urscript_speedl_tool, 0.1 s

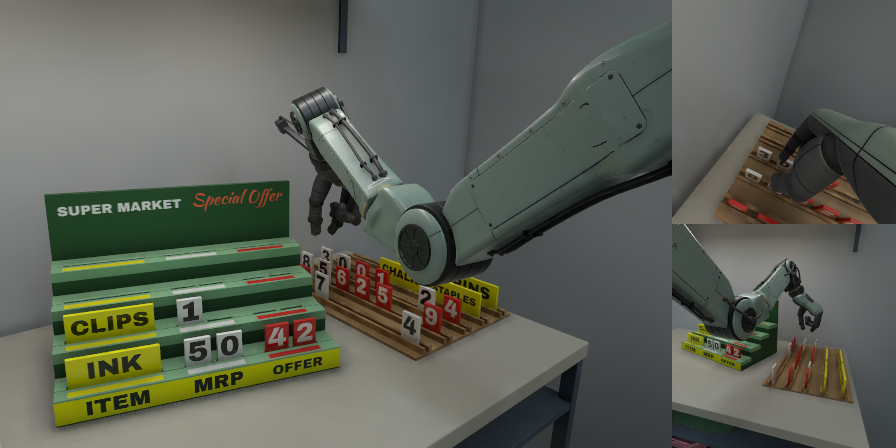R -13 293 1032, -28 95 13, 76 13 64, 10, tips 19 35 148, 21 77 150, 8 52 89, -13 49 80. Base. Camera 416, 1 27 96, 100 -3 0

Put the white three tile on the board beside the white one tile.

speedl(in_tool([0.075, 0.105, 0.078, 0.00, 0.01, 0.44]), a=5)
rq_move(232)
set_thumb([0.000, 0.000, 0.000])
set_index([0.000, 0.000, 0.000])
set_middle([0.000, 0.000, 0.000])
set_ring([0.000, 0.000, 0.000])
set_base([0.000, 0.000, 0.00])
